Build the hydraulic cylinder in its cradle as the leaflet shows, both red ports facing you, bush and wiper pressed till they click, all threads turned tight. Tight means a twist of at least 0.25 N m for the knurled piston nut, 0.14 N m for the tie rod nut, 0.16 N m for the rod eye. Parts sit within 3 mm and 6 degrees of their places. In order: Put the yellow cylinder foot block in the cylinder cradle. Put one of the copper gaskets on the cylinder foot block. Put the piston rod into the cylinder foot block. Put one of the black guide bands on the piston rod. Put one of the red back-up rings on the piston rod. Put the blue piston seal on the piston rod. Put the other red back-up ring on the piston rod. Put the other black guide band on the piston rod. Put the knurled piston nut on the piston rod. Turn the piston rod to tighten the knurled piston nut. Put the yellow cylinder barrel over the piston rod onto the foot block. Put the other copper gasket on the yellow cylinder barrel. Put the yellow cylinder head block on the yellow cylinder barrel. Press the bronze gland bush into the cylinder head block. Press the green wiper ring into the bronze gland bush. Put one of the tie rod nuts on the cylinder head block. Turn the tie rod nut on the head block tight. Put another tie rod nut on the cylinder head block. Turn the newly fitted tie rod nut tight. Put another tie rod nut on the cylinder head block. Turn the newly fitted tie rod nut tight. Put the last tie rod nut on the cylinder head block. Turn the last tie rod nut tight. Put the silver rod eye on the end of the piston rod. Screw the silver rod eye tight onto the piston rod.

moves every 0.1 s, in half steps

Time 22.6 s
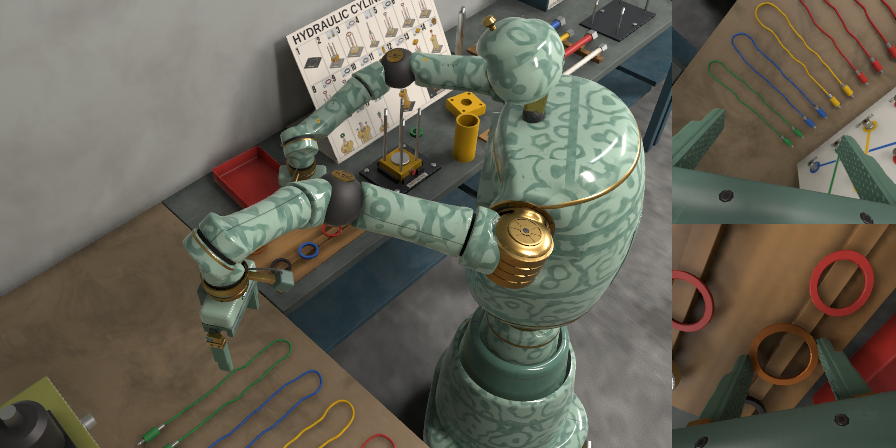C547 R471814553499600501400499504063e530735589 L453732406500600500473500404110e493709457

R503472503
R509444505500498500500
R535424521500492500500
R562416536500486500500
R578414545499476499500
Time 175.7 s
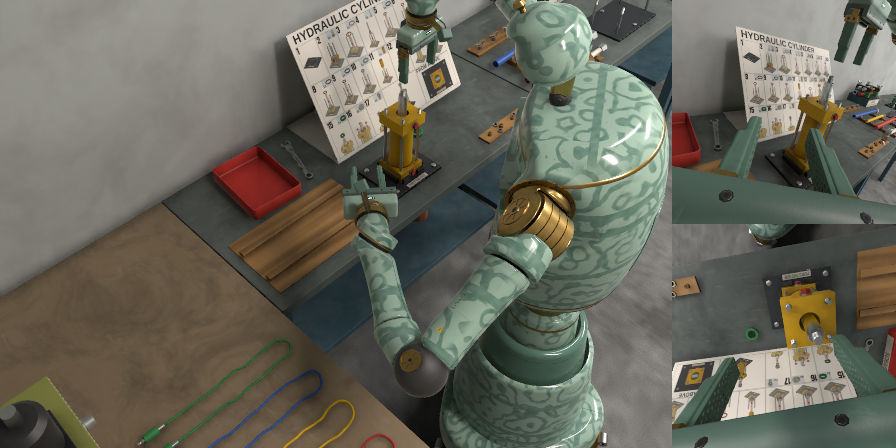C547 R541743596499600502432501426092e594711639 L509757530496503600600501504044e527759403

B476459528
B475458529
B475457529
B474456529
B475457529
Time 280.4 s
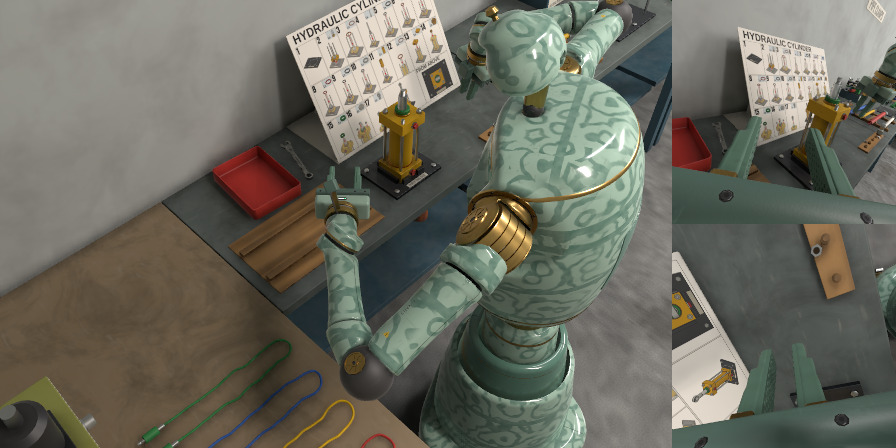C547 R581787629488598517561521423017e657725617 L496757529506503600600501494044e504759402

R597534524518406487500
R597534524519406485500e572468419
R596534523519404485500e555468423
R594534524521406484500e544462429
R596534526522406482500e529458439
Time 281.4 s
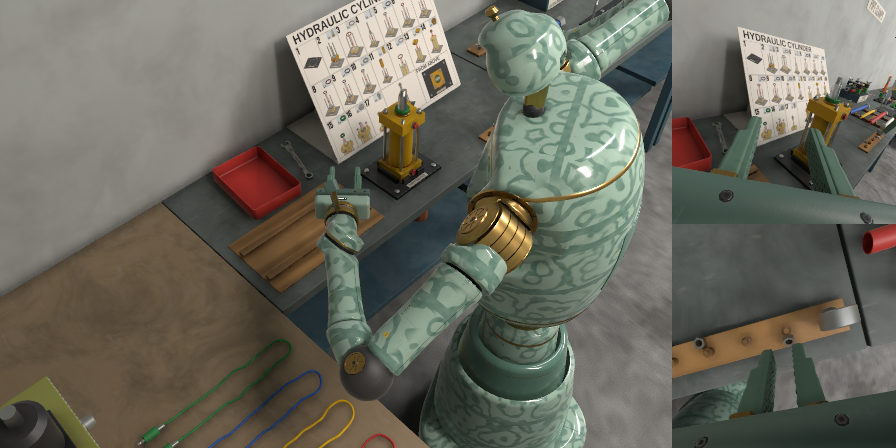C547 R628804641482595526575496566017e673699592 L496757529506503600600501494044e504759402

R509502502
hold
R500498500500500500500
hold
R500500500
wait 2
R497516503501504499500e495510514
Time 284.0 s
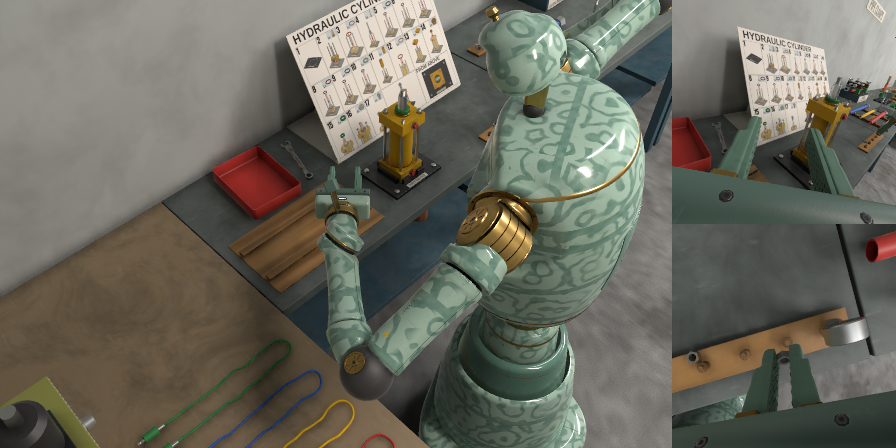C547 R623805642486595527578494563012e669698599 L496757529506503600600501494044e503759402

R413426461483508498500e475464510
R408430456476512497500e473480521
R403434452473514497500e470494532
R400438449472514496500e464508545
R396444448473514494500e456524560
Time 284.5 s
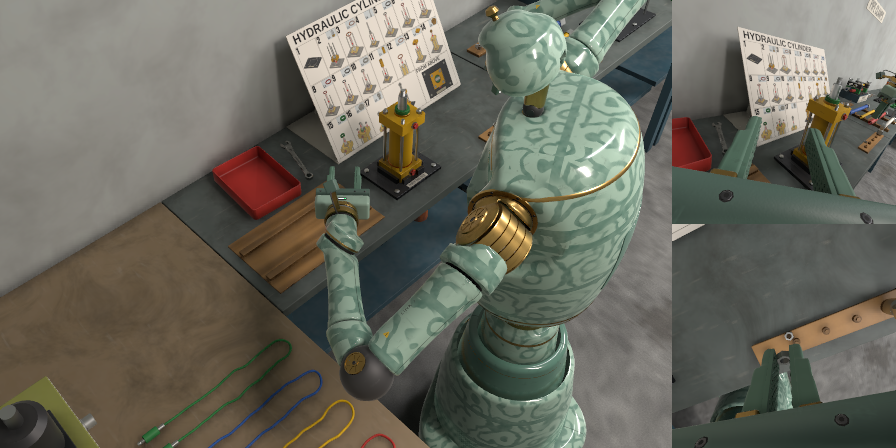C547 R598786631492599509584502554012e661693605 L496757529506503600600501494044e504759402

R393450448473514494500e446542570
R393456448474516493500e435560579
R393460448474516493500e424584582
R395464449476514491500e414624581
R399466453477514492500e392662570
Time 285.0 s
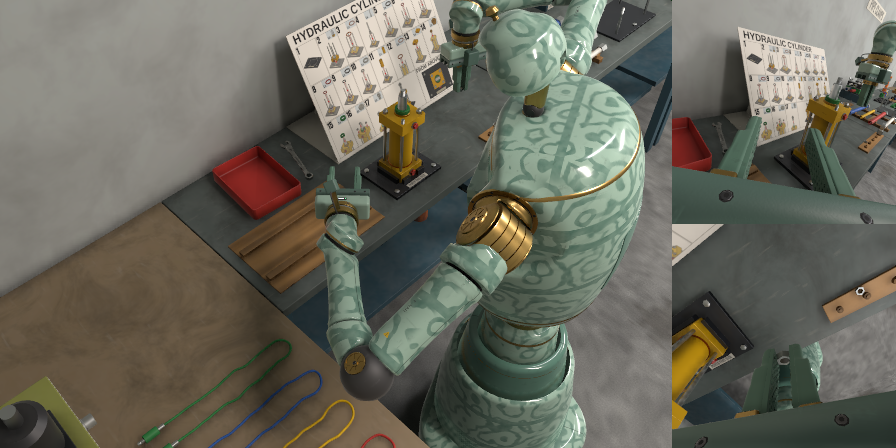C547 R570774617500599486591505541012e642713626 L496757529506503600600501494044e504759402

R398464455476516491500e363670548
R392460449474516490500
R389458444475514488500
R392460446478514488500e364512503
R413466458481510491500e399490497
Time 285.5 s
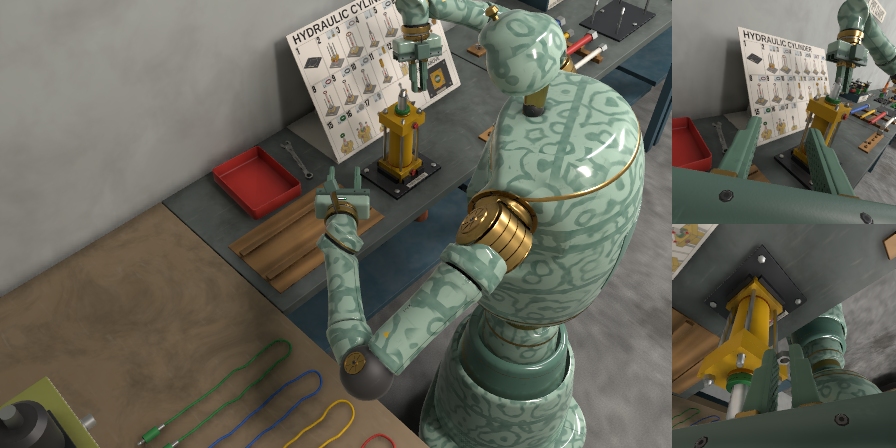C547 R541764604508593465596502527012e604739633 L496757529506503600600501494044e503758402

R439474471487508493500
R468486484
R490496493497502500500
hold
hold
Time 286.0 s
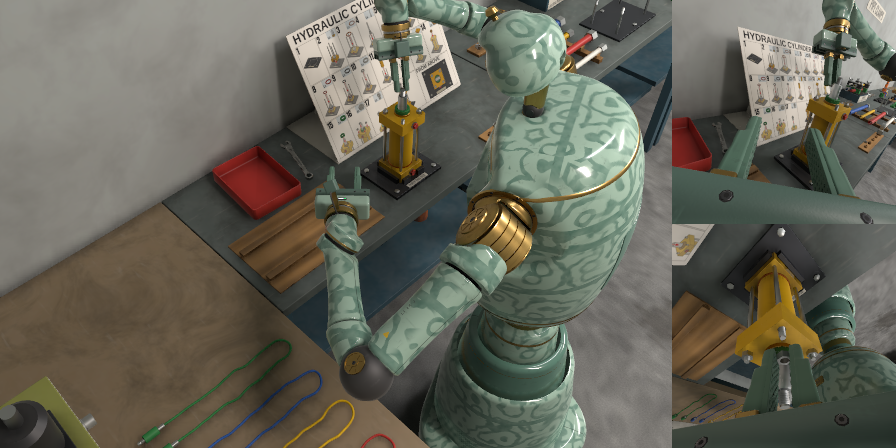C547 R532761599509591459597501523012e594739631 L496757529506503600600501494044e504759402

R503514500501482499500
R503526500500466497500e486478501
R501528499500470497500e489480500
R500522500501484499500e494492500
R501518499500492500500e500498500
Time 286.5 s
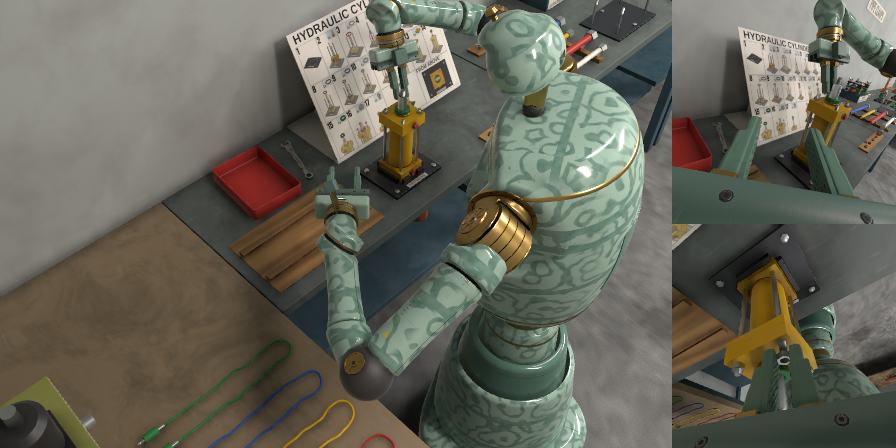C547 R533766599519591462591498541012e592735631 L496757529506503600600501494044e504759402

R501514499e504498501
R500508500e504498501
Re500502500
hold
hold
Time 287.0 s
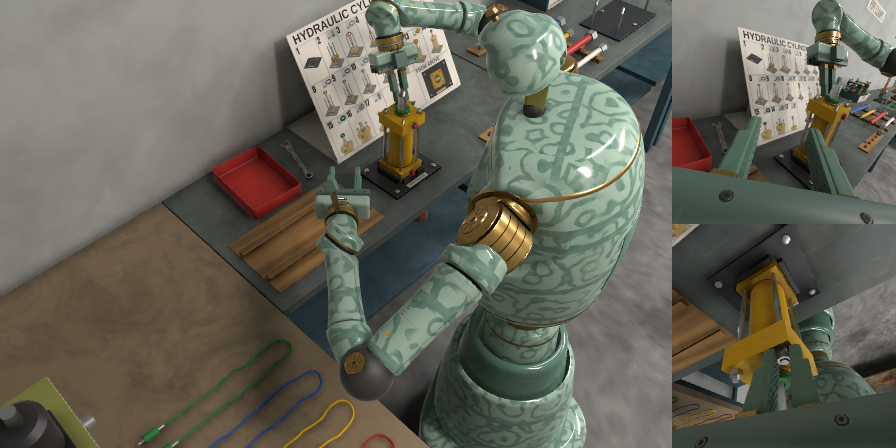C547 R533768599519590462590499543012e592735631 L496757529506503600600501494044e504759402

R500502500501500501510
R500502500501500501505
R501500499503500500500
R503500500513500507500
R503500500527500514500
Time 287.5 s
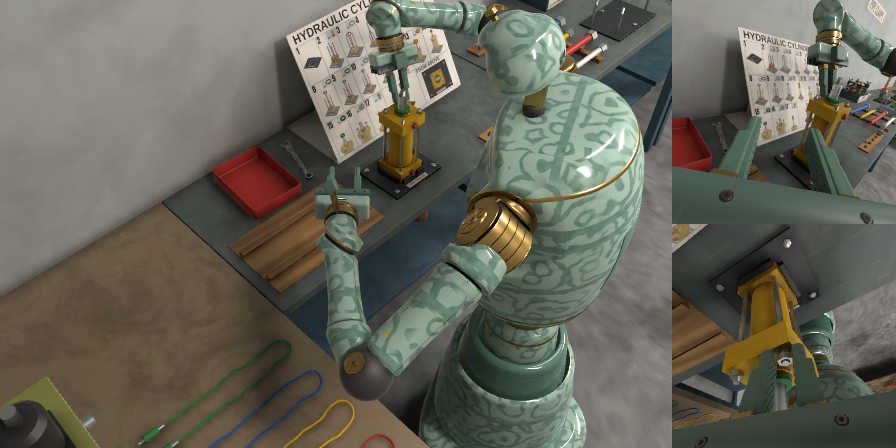C547 R533768599517592466590499543017e593735632 L496757529506503600600501494044e504759402

R503500500538498518500
R500498500540498521500
R500496500536498520500
R501496499529498516500
R500498500517500508500
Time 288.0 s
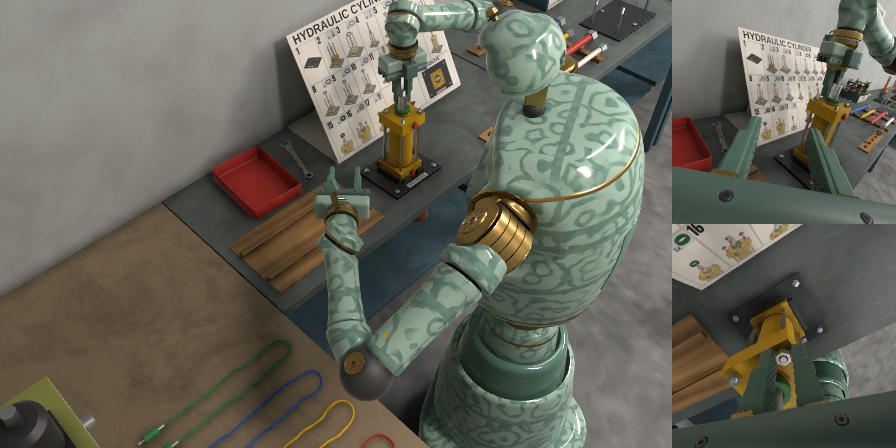C547 R533768599500600498590501545017e595732632 L496757529506503600600501494044e504759402

R500500500504500501483
hold
hold
R503498500500500500500
R503498500500508500500
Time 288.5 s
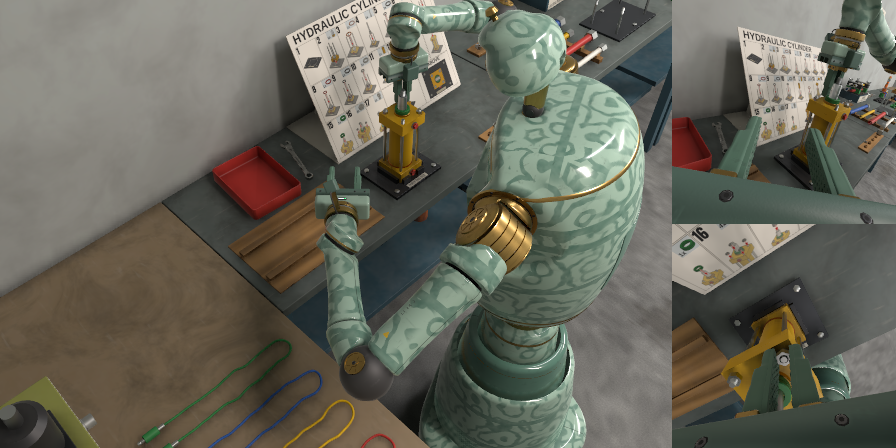C547 R533768599499600501589500545012e595732632 L496757529506503600600501494044e504759402

R503498500500546500500
R503498500500586500500
R501498501500604500500e500500500
R501498501500608500500e501494501
R501498501500610500500
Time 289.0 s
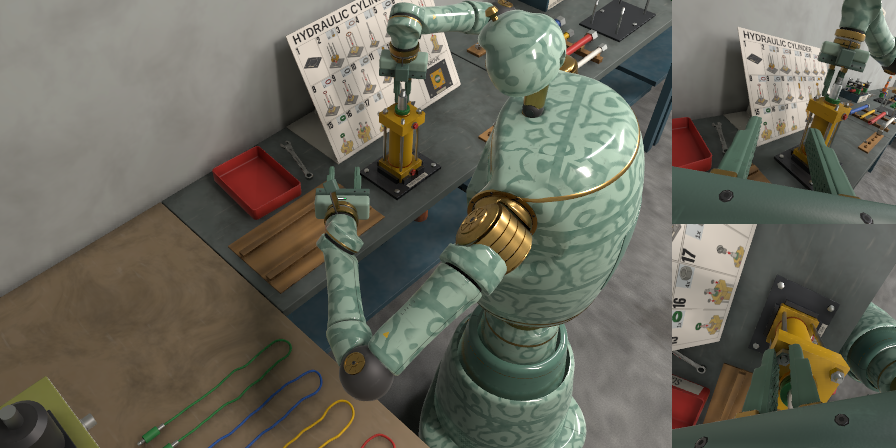C547 R533768599499600501596501472012e595733632 L496757529506503600600501494044e503758402

R503498500500608500500e500500500
R503498500500608500500
R503498500500608500500e500498500
R503498500500608500500e501492501
R503498500500610500500
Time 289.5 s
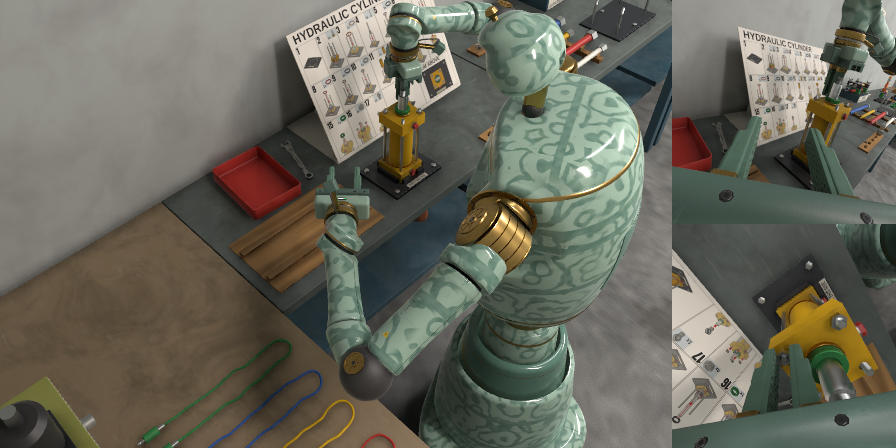C547 R533768599499600501526501403012e594733632 L496757529506503600600501494044e503759402

R503498500500610500500e500500500
R503498500500608500500e500494500
R503498500500608500500
R503498500500608500500e500500500
R503498500500608500500e501494501
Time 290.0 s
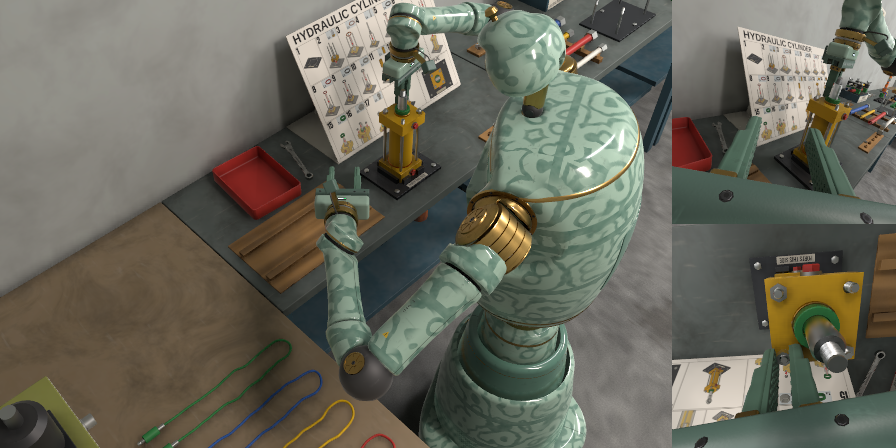C547 R533768599499600501431500428012e594734632 L496757529506503600600501494044e503759402

R503498500500608500500e501496501
R503498500499608499500e500498500
R503498500497608500500e503498500
R503498500500608500500
R501498501500608500500e500500500
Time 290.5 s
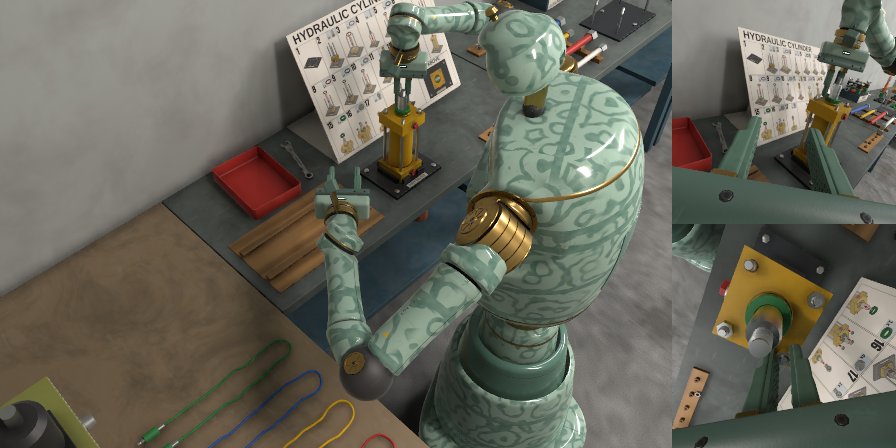C547 R533768599499600501402499522012e594734632 L496757529506503600600501494044e504759402

R503498500500608500500e501494501
R503498500500610500500e500496500
R503498500500610500500e500498500
R503498500500600500500
R503498500499562499500
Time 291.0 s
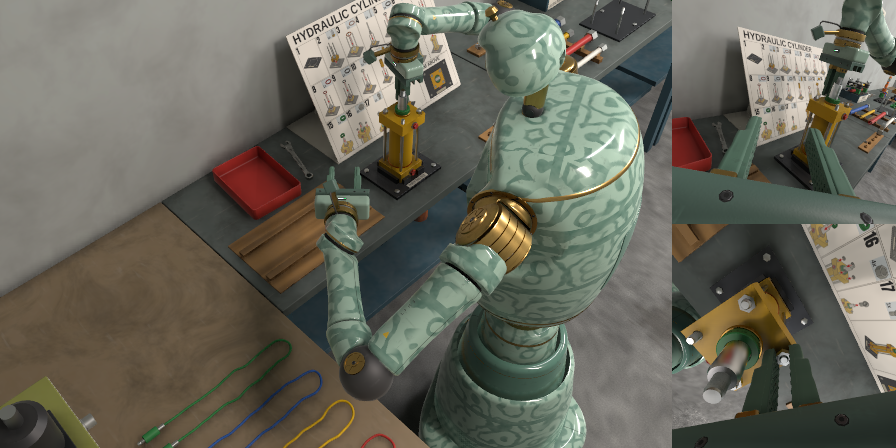C547 R533768599499600501466499594012e594734632 L496757529506503600600501494044e504759402

R503498500499522499510
R503498500500504500505
hold
hold
R499500499500490500500
